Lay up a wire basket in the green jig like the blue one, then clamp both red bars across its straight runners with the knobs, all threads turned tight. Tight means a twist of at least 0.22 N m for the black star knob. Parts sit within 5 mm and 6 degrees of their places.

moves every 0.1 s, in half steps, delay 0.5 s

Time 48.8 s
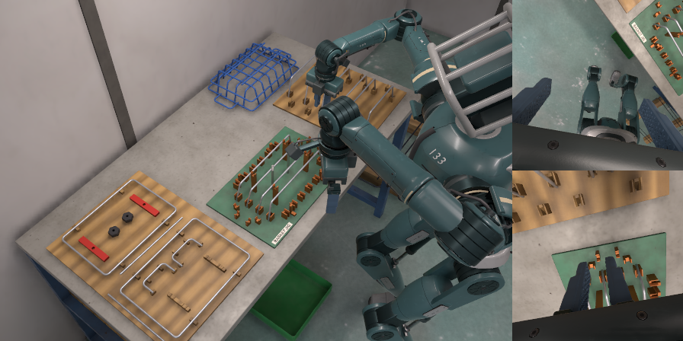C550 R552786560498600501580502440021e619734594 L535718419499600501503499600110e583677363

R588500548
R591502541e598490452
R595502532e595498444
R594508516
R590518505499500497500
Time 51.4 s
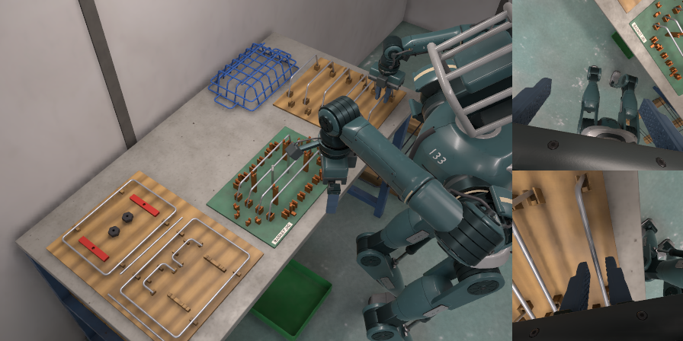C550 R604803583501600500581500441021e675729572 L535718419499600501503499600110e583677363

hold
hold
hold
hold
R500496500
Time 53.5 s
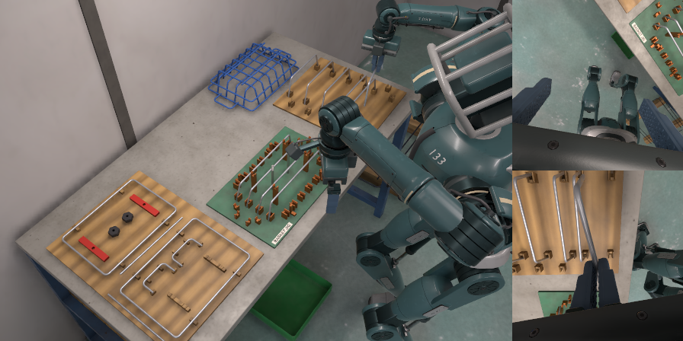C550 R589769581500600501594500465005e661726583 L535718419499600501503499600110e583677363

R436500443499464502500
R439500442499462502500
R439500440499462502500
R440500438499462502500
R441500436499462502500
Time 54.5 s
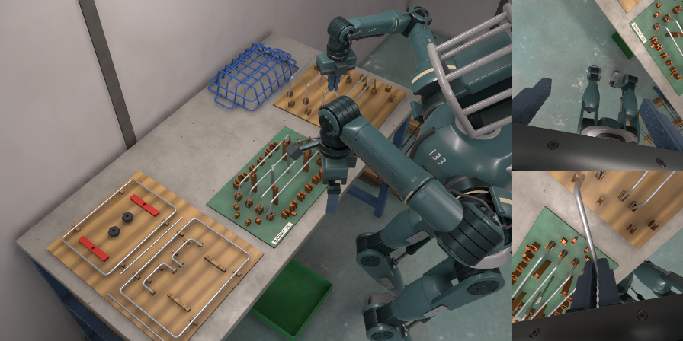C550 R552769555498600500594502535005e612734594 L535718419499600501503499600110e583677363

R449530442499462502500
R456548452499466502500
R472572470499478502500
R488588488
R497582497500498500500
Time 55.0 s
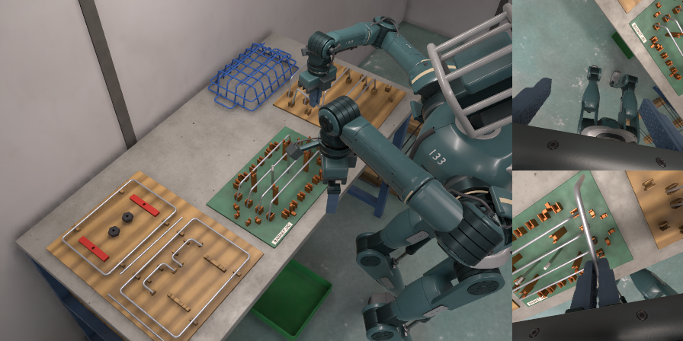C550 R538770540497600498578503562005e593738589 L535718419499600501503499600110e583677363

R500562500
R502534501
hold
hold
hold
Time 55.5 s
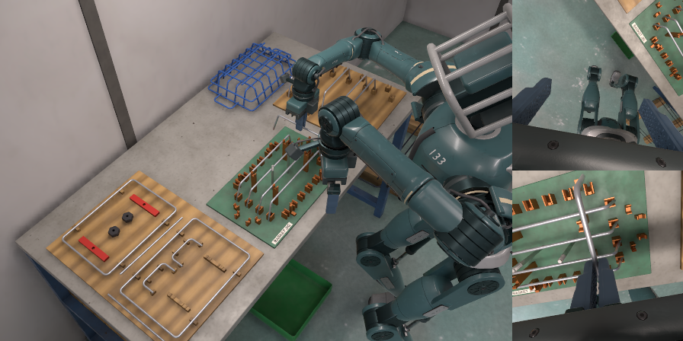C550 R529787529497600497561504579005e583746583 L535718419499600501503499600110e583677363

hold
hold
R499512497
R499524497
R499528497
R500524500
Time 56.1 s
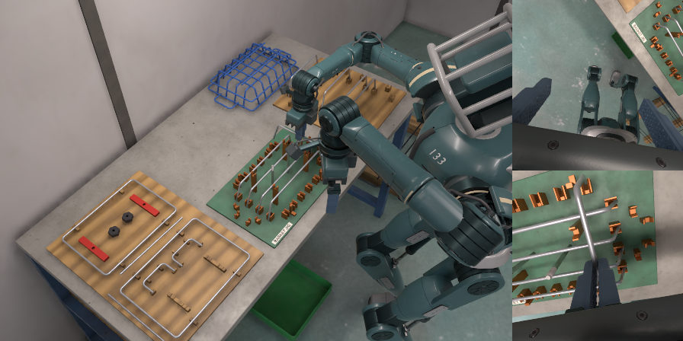C550 R529793529497600497561504579005e584747583 L535718419499600501503499600110e583677363

R500522500
R500520500
R500518500
R500514500
R500512500
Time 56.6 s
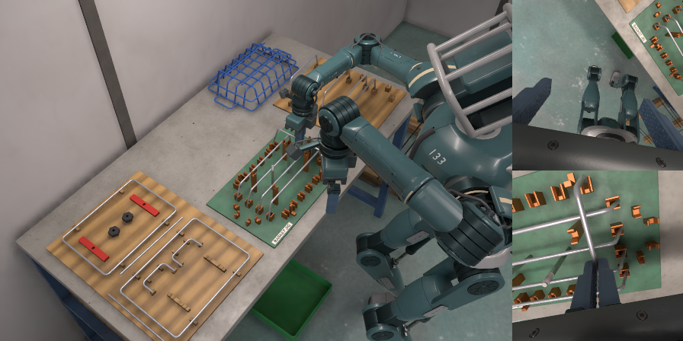C550 R529798528497600497561504579005e584748583 L535718419499600501503499600110e583677363

R500510500
R500506500
hold
hold
R500500500500500500510
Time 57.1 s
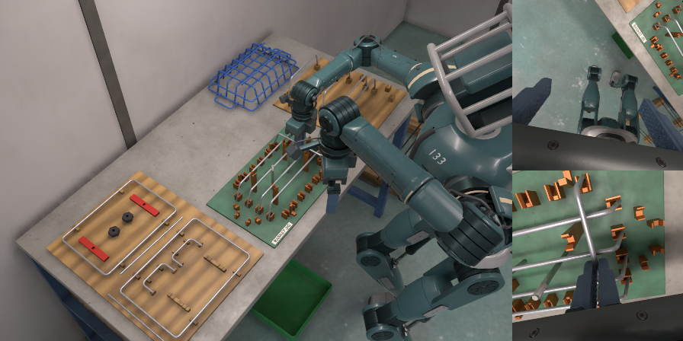C550 R529803529497600497561504579005e584750583 L535718419499600501503499600110e583677363

R500500500500500500508
hold
hold
R500496500
R500476500
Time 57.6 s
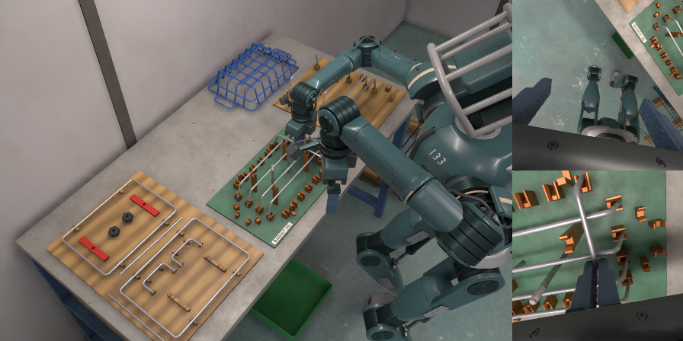C550 R529804528497600497561504579010e584751583 L535718419499600501503499600110e583677363

R502454501500502500500
R509440509500510500500
R518438519500520500500
R530448531500528500500
R538464541501534498500
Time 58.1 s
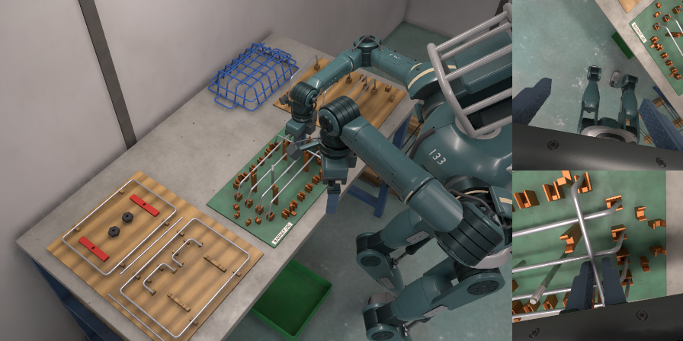C550 R529803528498600497561504579013e584750583 L535718419499600501503499600110e583677363

R543480546501538498500
R545490547501538498500
R547494547501536498500
R548498550501536498500
R548500550501536498500
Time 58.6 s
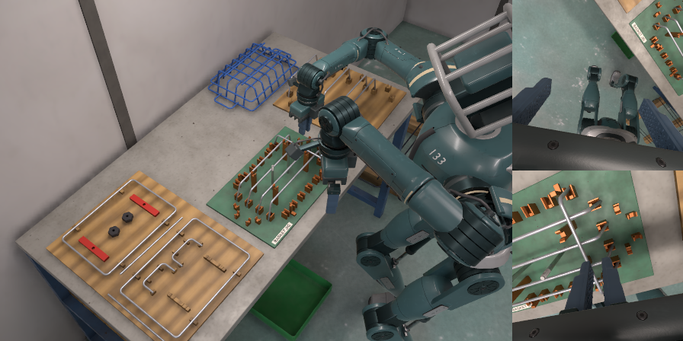C550 R534789534497600497573504568013e588745586 L535718419499600501503499600110e583677363

R548500550501538498500
R547500547500538500500
R547500547500536500500
R546500549501536498500
R546500549499536497500
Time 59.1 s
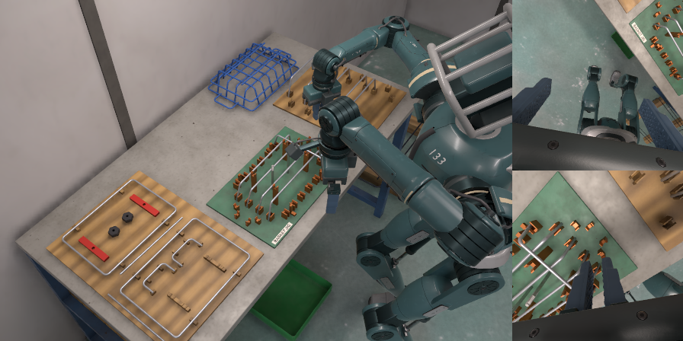C550 R547787548498600499593503536013e609738593 L535718419499600501503499600110e583677363

R548502548499536497500e569476492
R548500548501538498500
R546500549500538500500
R546502549500536500500
R547504547501536498500
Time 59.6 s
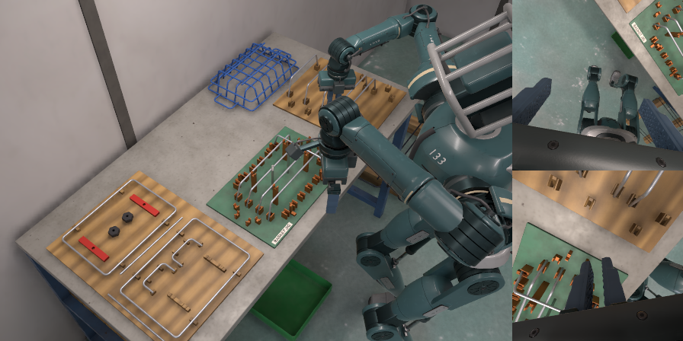C550 R559786560498600501600502506013e625731594 L535718419499600501503499600110e583677363

R547504547499538497500
R547510547499536497500
R545516547500536500500
R536526538500530500500e532492484
R525532527500520500500e518500490
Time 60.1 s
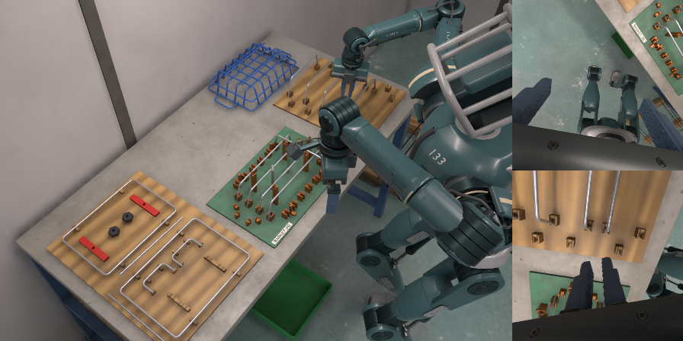C550 R571787573499600501596501472013e643724590 L535718419499600501503499600110e583677363

R513522515500510500500
R505508504
hold
hold
R500500500501500498508
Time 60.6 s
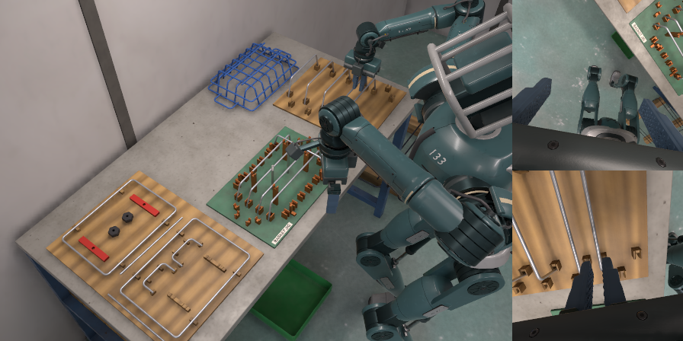C550 R582791584500600500582500443013e655719585 L536718419499600501503499600110e583677363

hold
hold
hold
R500502500
R498514499
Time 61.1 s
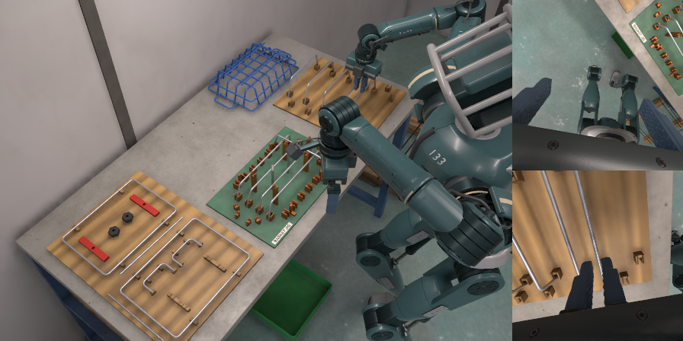C550 R584793585500600500581500441013e656719584 L535718419499600501503499600110e583677363

R498526499
R500532500
R500530500
R500526500
R500522500
R500518500
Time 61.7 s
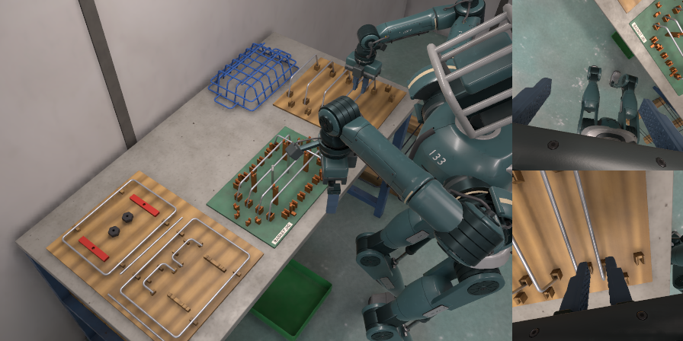C550 R583795585501600501581500441021e655719585 L535718419499600501503499600110e583677363

R500514500
hold
hold
hold
R500500500500500500479
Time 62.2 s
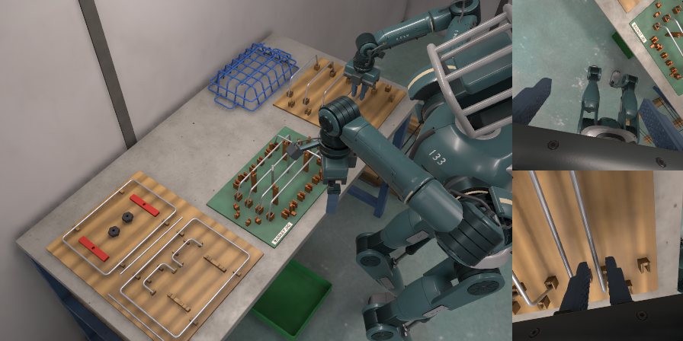C550 R583802585501600501581500441021e653720586 L535718419499600501503499600110e583677363

hold
hold
hold
hold
hold
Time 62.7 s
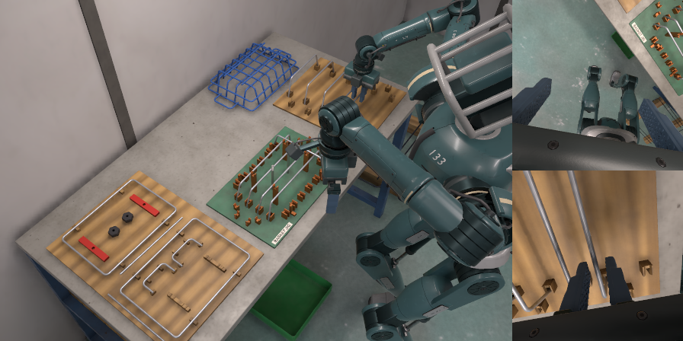C550 R583804585501600501581500441017e653720586 L535718419499600501503499600110e583677363

R500490500
R500472500
R500450500
R498428499e519500491
R498410499e522500490
R498400499e517500492
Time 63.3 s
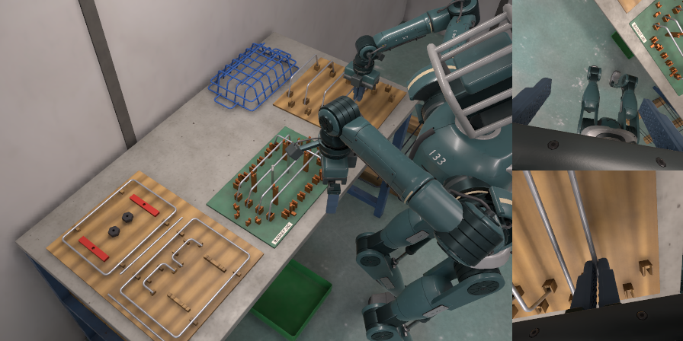C550 R584804585501600500581500441005e653720586 L535718419499600501503499600110e583677363

R494406489500492500500
R481422474500478500500
R469444457501468498500
R460466447500464500500
R456482441500462500500
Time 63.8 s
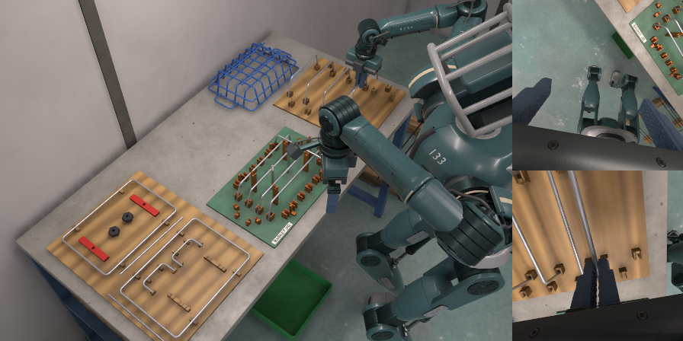C550 R583783585500600501581500441005e658719583 L535718419499600501503499600110e583677363

R455492438500462500500
R452498437500462500500
R452500437499462502500
R454500437499464502500
R454500437499464502500
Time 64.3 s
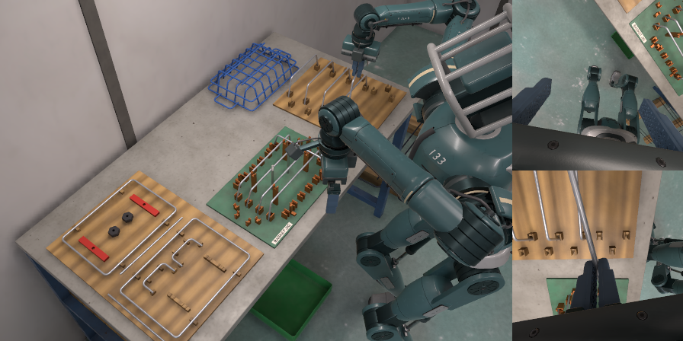C550 R575769574500600501594500465005e648722588 L535718419499600501503499600110e583677363

R452500437499462502500
R452500437499462502500
R454500437500462500500
R454500437500462500500
R454500437499462502500e406526475
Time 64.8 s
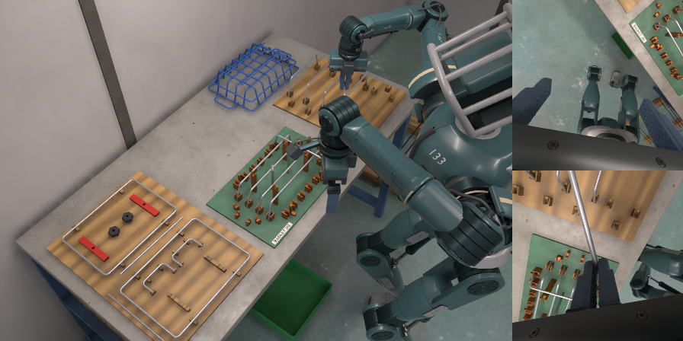C550 R562769557499600501600501500005e626730594 L535718419499600501503499600110e583677363

R454500436499464502500e412520471
R454500436499464502500e418504467
R454502437499462502500e427492467
R454506437499462502500e435486469
R455512438499464502500e440486467
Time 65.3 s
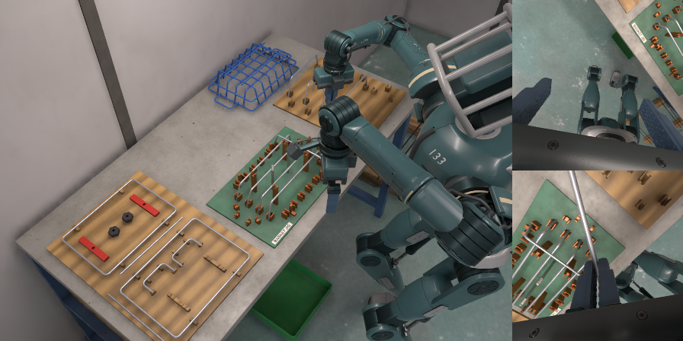C550 R551769541499600500595501532005e604739592 L535718419499600501503499600110e583677363

R456522441499464502500e444498464
R460536447499462502500e454510466
R472558461499470502500
R485582480499486502500
R496588494
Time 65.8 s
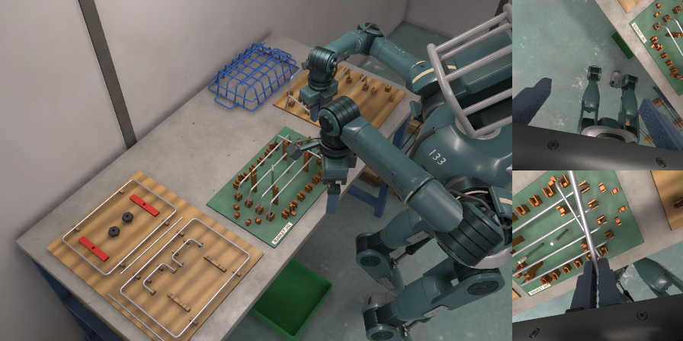C550 R537771522498600498576503565005e579739582 L535718419499600501503499600110e583677363

R498572499
R500548500500500500500
hold
R500504500
hold
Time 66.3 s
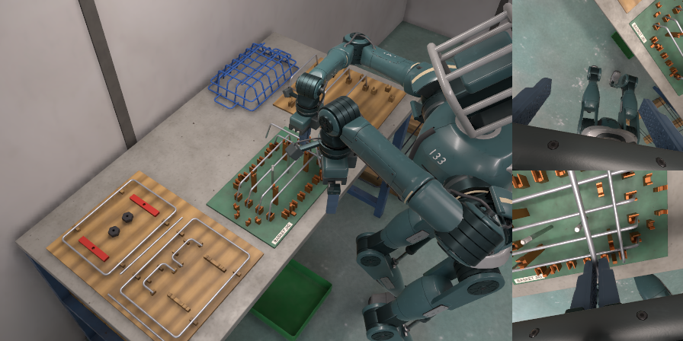C550 R531788514498600497561504579005e573745577 L535718419499600501503499600110e583677363

hold
R502510501
R502522501
R502526501
R500524500
R499522502
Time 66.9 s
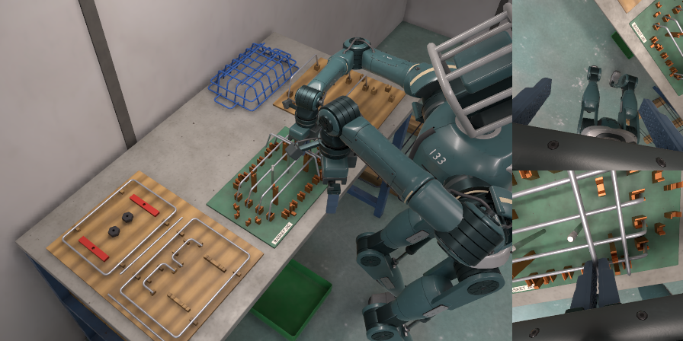C550 R531794514498600497561504579005e574748577 L535718419499600501503499600110e583677363

R500520500
R500516500
R500514500
R500512500
R500510500
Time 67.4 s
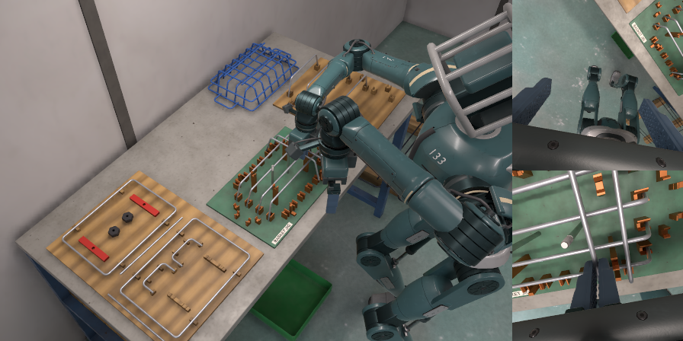C550 R531800514498600497561504579005e575750577 L535718419499600501503499600110e583677363

hold
hold
R500502500500500500510
R500502500500500500508
hold
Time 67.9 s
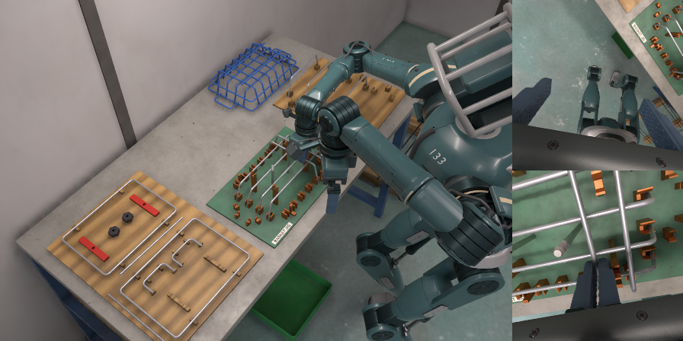C550 R531804514498600497561504579005e575751577 L535718419499600501503499600110e583677363

hold
R500496500
R500476500
R501452503
R508438512500508500500
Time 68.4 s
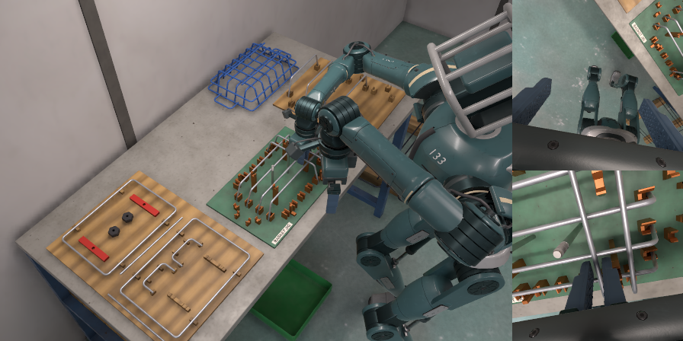C550 R531804514498600497561504579013e575752577 L535718419499600501503499600110e583677363

R514434526500520500500
R524446544500530500500
R533464554501534498500
R537480563501536498500
R538490566501538498500
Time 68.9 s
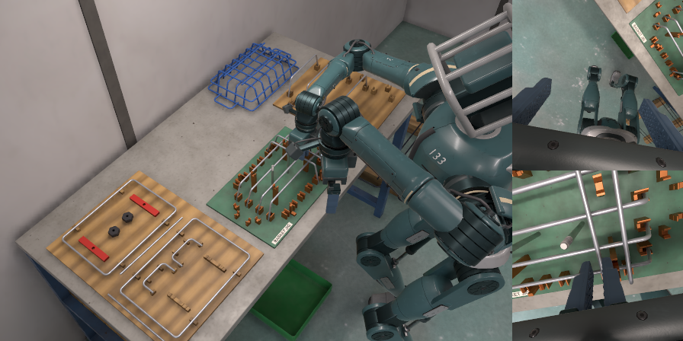C550 R532796515498600497563504578013e575748578 L535718419499600501503499600110e583677363

R540498566501538498500
R538500566501536498500
R538500566501536498500
R538500566500538500500
R538500566500538500500
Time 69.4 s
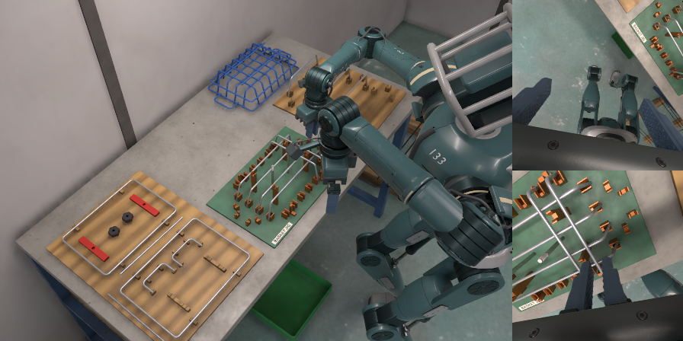C550 R540787529497600499584503554013e589743587 L535718419499600501503499600110e583677363

R538500566501536498500
R538500566501536498500
R538500566501536498500
R540500566501536498500
R538500566500538500500e570482495
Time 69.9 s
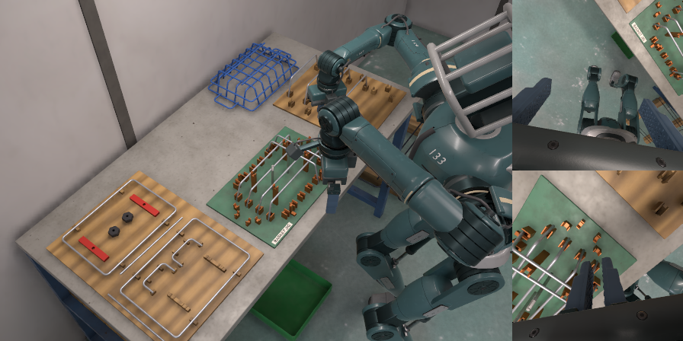C550 R550787547498600500597502522013e611737594 L535718419499600501503499600110e583677363

R538502566500538500500e564486489
R538502566498538499500e563480487
R540502566499536497500e555478485
R538504566501536498500
R537510565501536498500
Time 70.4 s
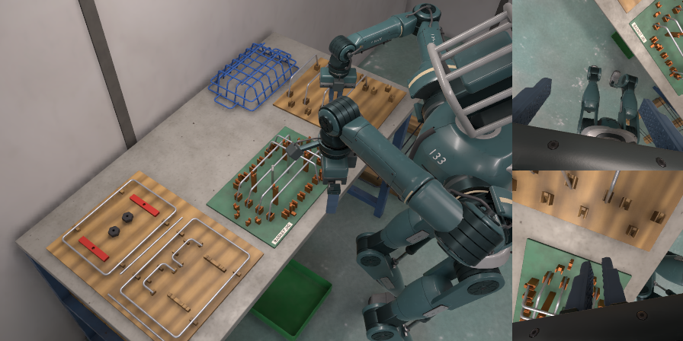C550 R560787563499600501600501492013e627730594 L535718419499600501503499600110e583677363

R536516560500536500500
R529526548500530500500
R522534534501520498500
R511524518501510498500
hold
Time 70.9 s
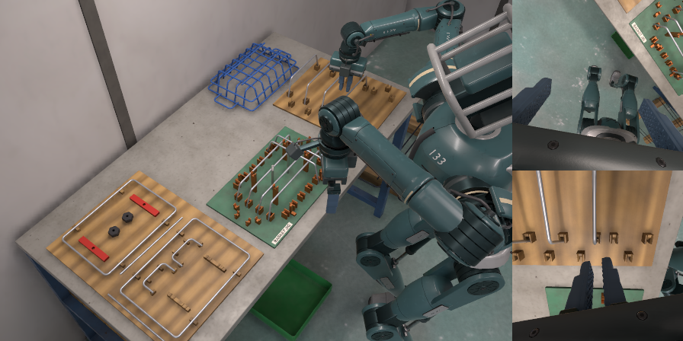C550 R571788582500600500589500455013e646725590 L535718419499600501503499600110e583677363

hold
hold
R498500499500500500508
hold
hold
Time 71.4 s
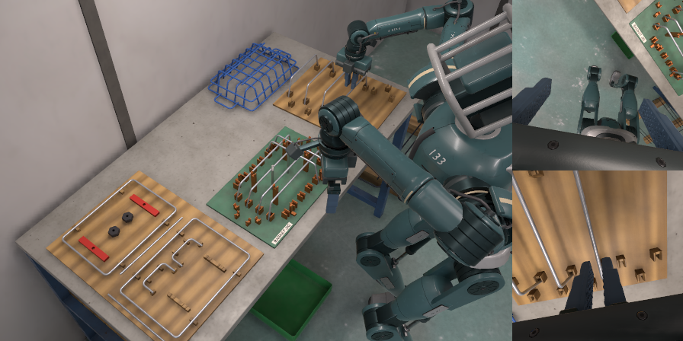C550 R576793590501600500581499441013e649723588 L535718419499600501503499600110e583677363

hold
R500506500
R498520499
R498530499
R498530499499500502500
R500526500
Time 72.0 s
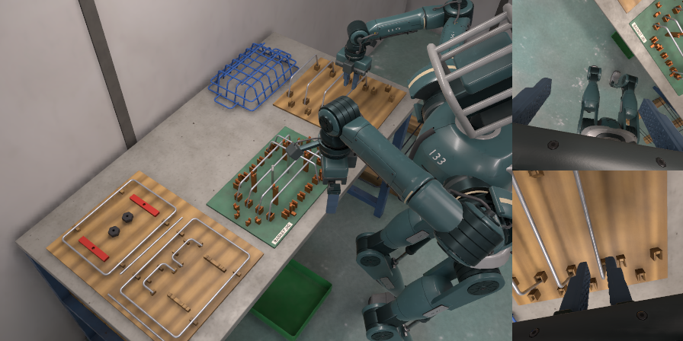C550 R576793590501600500581499441021e649723588 L535718419499600501503499600110e583677363

R500524500
R500520500
R500516500
R500510500
hold
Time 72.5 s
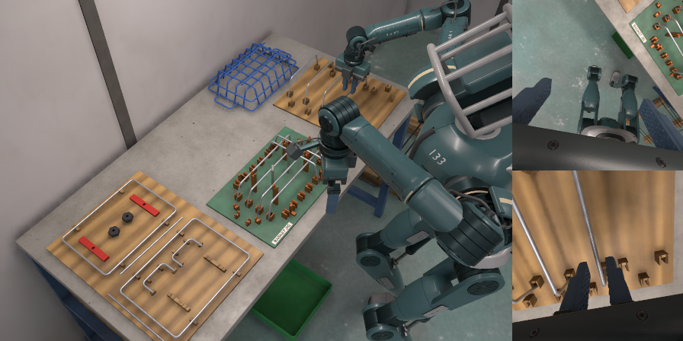C550 R576800590500600500581500441021e648723589 L535718419499600501503499600110e583677363

R500502500
hold
R500500500
R500498500500500500479
hold
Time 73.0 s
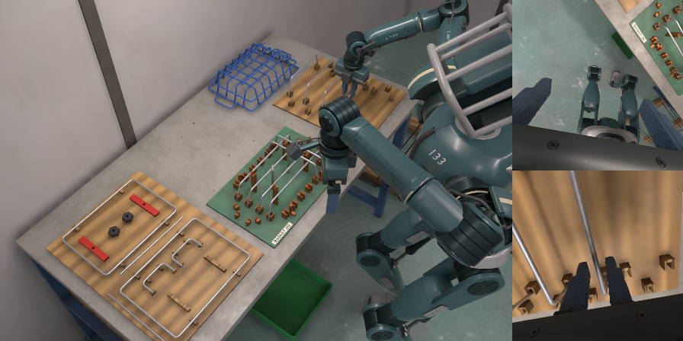C550 R576803590500600500581500441021e647723589 L535718419499600501503499600110e583677363

R500500500
hold
hold
hold
R500490500e507506499
R500474500
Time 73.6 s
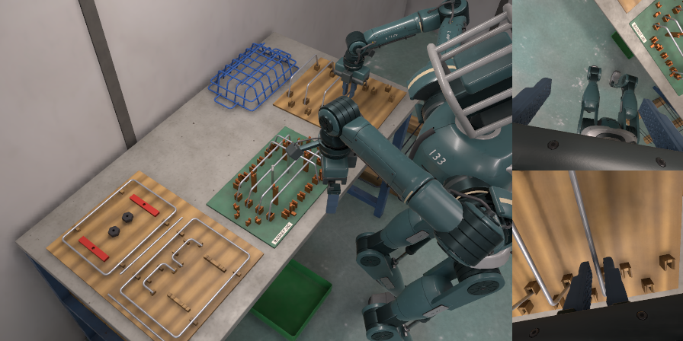C550 R576803590500600500581500441007e647723589 L535718419499600501503499600110e583677363

R500450500
R500428500
R500410500
R500398500e511502496
R494404489501492498500e501510503
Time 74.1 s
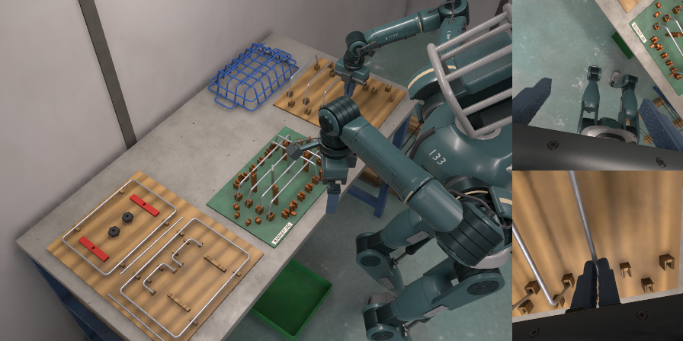C550 R576802590500600500581500441005e648724589 L535718419499600501503499600110e583677363

R483420470502480501500
R470442449502468501500
R461464436500464500500
R456484427500462500500
R455494425500462500500
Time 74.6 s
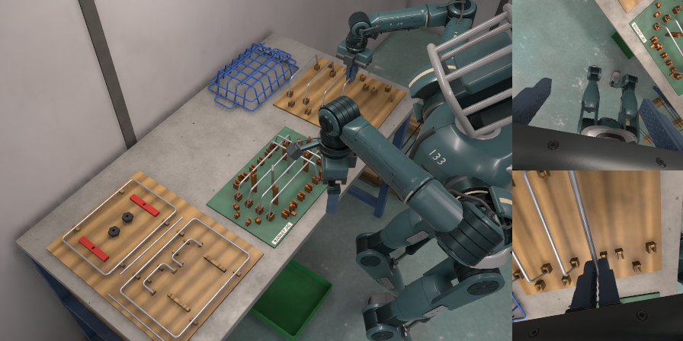C550 R576780590500600500581500441005e651724588 L535718419499600501503499600110e583677363

R453498424500462500500
R453500424499462502500
R454500427499462502500
R455500425499462502500
R455500425499464502500
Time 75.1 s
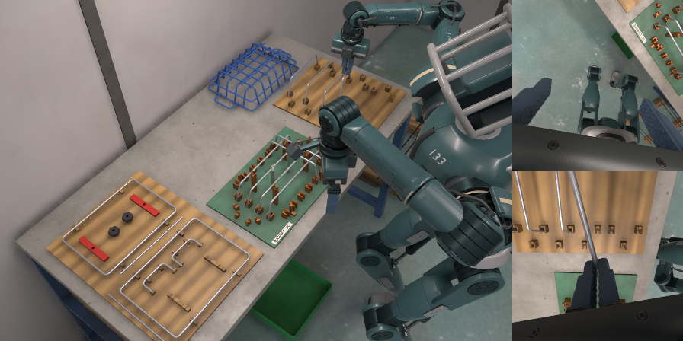C550 R566769575499600501595501469005e637727592 L535718419499600501503499600110e583677363

R452500426501464503500
R452500426499462502500e402522480
R455500425500462500500e406518475
R455498425499462502500e409512468
R455500425499462502500e418504467
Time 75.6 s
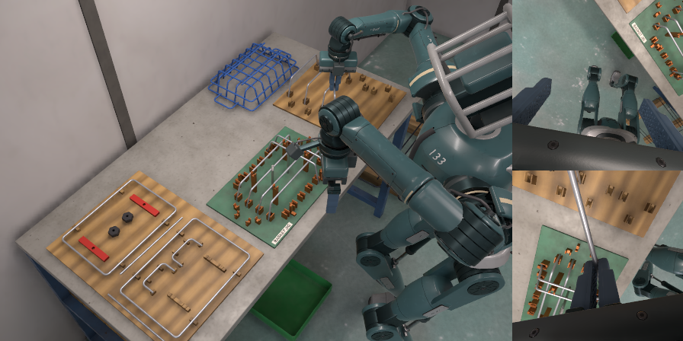C550 R554769554498600500600502504005e613735594 L535718419499600501503499600110e583677363

R455500425499462502500e422490463
R455500425499464502500e428484461
R455504425499464502500e433476459
R455510425499462502500e435484453
R457520430499462502500
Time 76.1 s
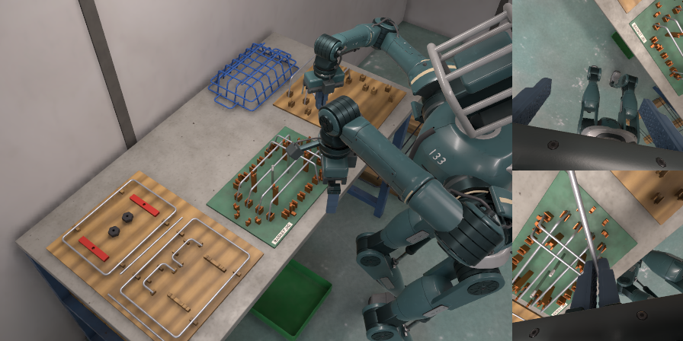C550 R541769534497600499592503538005e588739587 L535718419499600501503499600110e583677363

R461538436499462502500
R471560452497470501500
R485582476
R494586493
R500574500500500500500
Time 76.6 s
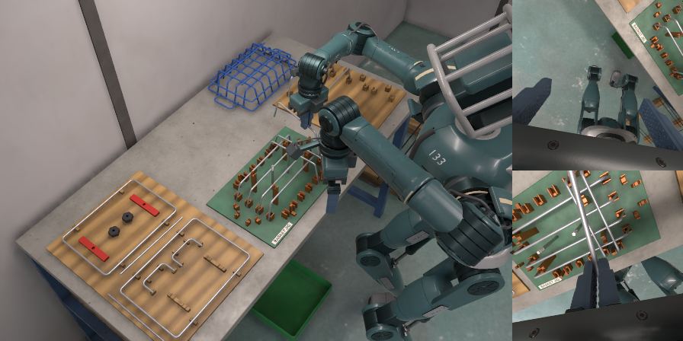C550 R529770514497600497574504568005e569736575 L535718419499600501503499600110e583677363

R500548500
R500522500
hold
hold
hold
